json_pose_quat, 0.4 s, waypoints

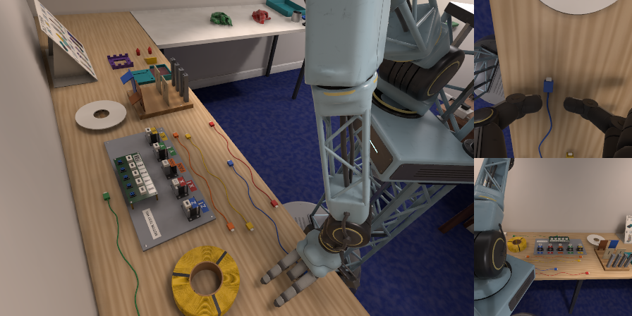R 296 333 46, 0 -1 -100, 90 44 0, 31, tips 0 -28 158, 30 125 157, 0 26 160, -30 125 157. Base. Camera 601 589 762, -14 -68 -72, -99 7 12
{"arm": {"position": [0.296, 0.333, 0.046], "rotation": [0.003, 0.527, 0.850, -0.003], "gripper": 0.031, "thumb": [0.000, -0.028, 0.158], "index": [0.030, 0.125, 0.157], "middle": [0.000, 0.026, 0.160], "ring": [-0.030, 0.125, 0.157]}, "base": [0.000, 0.000, 0.000]}

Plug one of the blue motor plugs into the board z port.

{"arm": {"position": [0.289, 0.330, 0.000], "rotation": [0.004, 0.539, 0.842, -0.001], "middle": [0.000, 0.026, 0.159]}}
